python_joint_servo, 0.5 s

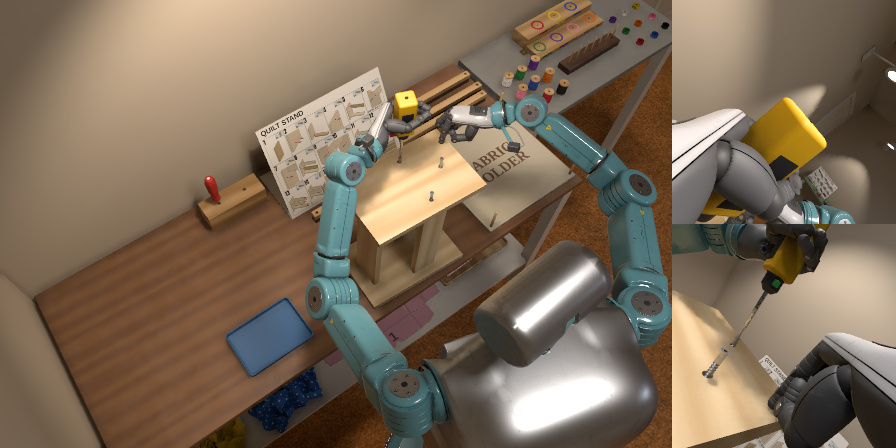R joints 85 35 -66 70 -67 48 151, 621 -103 1206, 15 48 -86, 55 69 48, 0, tips 21 44 80, 18 44 123, 6 44 75. L joints 69 12 -28 77 89 -47 58, 587 -26 1373, -21 -98 6, -98 21 0, 0, tips 18 -38 119, 21 -52 122, 5 -41 119. Torso joints 386. Base. Camera -189 435 2397, 49 -15 -86, -33 -94 -2
right.servo_j([1.482, 0.619, -1.150, 1.228, -1.171, 0.837, 2.635])
right.gripper.move(0.000)
right.move_thumb(0.021, 0.044, 0.080)
right.move_index(0.018, 0.044, 0.123)
right.move_middle(0.006, 0.044, 0.075)
left.servo_j([1.203, 0.203, -0.494, 1.340, 1.548, -0.829, 1.006])
left.gripper.move(0.000)
left.move_thumb(0.018, -0.038, 0.119)
left.move_index(0.021, -0.052, 0.122)
left.move_middle(0.005, -0.041, 0.119)
torso.move(0.386)
base.move(0.000, 0.000, 0.000)

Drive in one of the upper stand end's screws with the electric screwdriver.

right.servo_j([1.463, 0.603, -1.160, 1.196, -1.171, 0.850, 2.611])
right.move_thumb(0.021, 0.044, 0.081)
right.move_index(0.021, 0.034, 0.118)
left.servo_j([1.173, 0.182, -0.478, 1.294, 1.597, -0.839, 0.943])
left.move_thumb(0.019, -0.062, 0.108)
left.move_index(0.019, -0.030, 0.112)
left.move_middle(0.005, -0.037, 0.118)
torso.move(0.384)
